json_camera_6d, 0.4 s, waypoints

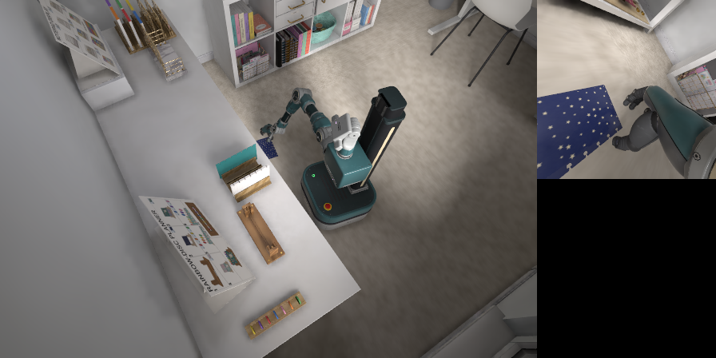R -7 -320 2354, 8 33 94, -81 -53 25, 65, tips 15 7 125, 24 87 125, 6 87 125, -10 40 66, -21 39 60. Base. Camera 1990, -1 -46 -89
{"arm": {"position": [-0.007, -0.320, 2.354], "rotation": [-0.579, 0.782, -0.231, -0.812, -0.527, 0.253], "gripper": 0.065, "thumb": [0.015, 0.007, 0.125], "index": [0.024, 0.087, 0.125], "middle": [0.006, 0.087, 0.125], "ring": [-0.010, 0.040, 0.066], "little": [-0.021, 0.039, 0.060]}, "base": [0.000, 0.000, 0.000]}

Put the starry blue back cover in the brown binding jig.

{"arm": {"position": [-0.003, -0.311, 2.374], "rotation": [-0.580, 0.782, -0.229, -0.812, -0.530, 0.246], "gripper": 0.065, "thumb": [0.015, 0.007, 0.124], "index": [0.024, 0.087, 0.125], "middle": [0.006, 0.087, 0.125], "ring": [-0.010, 0.041, 0.065], "little": [-0.021, 0.039, 0.060]}, "base": [0.000, 0.000, 0.000]}
